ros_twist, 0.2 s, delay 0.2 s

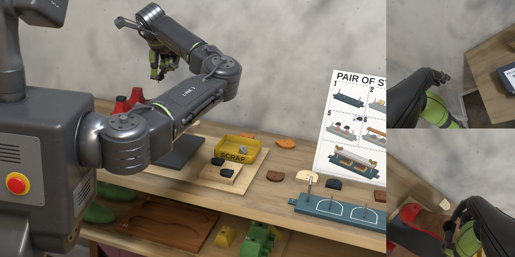R 606 -150 214, -6 0 -100, 98 -19 -6, 10, tips 18 29 107, 18 64 108, 6 45 63, -10 42 56, -22 41 51. L 504 270 297, 0 0 -100, -100 0 0, 96, tips 15 12 123, 21 -106 124, 4 -106 125, -13 -107 122, -28 -104 102. Base. Camera -855 -495 768, 89 15 -43, 18 -98 5

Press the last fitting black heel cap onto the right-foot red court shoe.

right_twist: {linear: {x: 0.044, y: 0.119, z: -0.033}, angular: {x: 0.00, y: 0.00, z: 0.00}}
right_gripper: {position: 0.000}
right_thumb: {thumb_x: 0.000, thumb_y: 0.000, thumb_z: 0.000}
right_index: {index_x: 0.000, index_y: 0.000, index_z: 0.000}
right_middle: {middle_x: 0.000, middle_y: 0.000, middle_z: 0.000}
right_ring: {ring_x: 0.000, ring_y: 0.000, ring_z: 0.000}
right_little: {little_x: 0.000, little_y: 0.000, little_z: 0.000}
left_twist: {linear: {x: 0.000, y: 0.002, z: 0.000}, angular: {x: 0.00, y: 0.00, z: 0.00}}
left_gripper: {position: 0.096}
left_thumb: {thumb_x: 0.000, thumb_y: 0.000, thumb_z: 0.000}
left_index: {index_x: 0.000, index_y: 0.000, index_z: 0.000}
left_middle: {middle_x: 0.000, middle_y: 0.000, middle_z: 0.000}
left_ring: {ring_x: 0.000, ring_y: 0.000, ring_z: 0.000}
left_little: {little_x: 0.000, little_y: 0.000, little_z: 0.000}
cmd_vel: {linear: {x: 0.000, y: 0.000}, angular: {z: 0.00}}
